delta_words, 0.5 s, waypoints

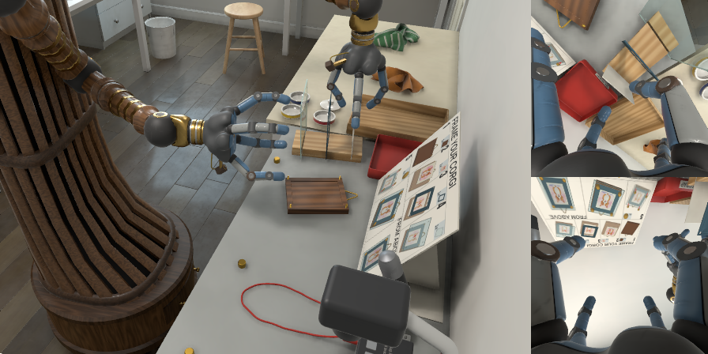R 46 596 876, 100 2 -7, 6 -71 70, 160, tips 0 -90 179, 89 0 179, 0 89 179, -89 0 179. L 272 645 1135, 6 100 -1, -98 6 18, 56, tips 0 38 179, 143 0 160, 0 -38 179, -144 0 160. Base. Camera 822, 1 63 77, 100 -2 0

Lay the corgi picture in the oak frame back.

R down 1 open 1t500500500i499500500m500500500r500500500 L right 3 down 25 close 11t500495500i503500497m500505500r498500498 B500500500
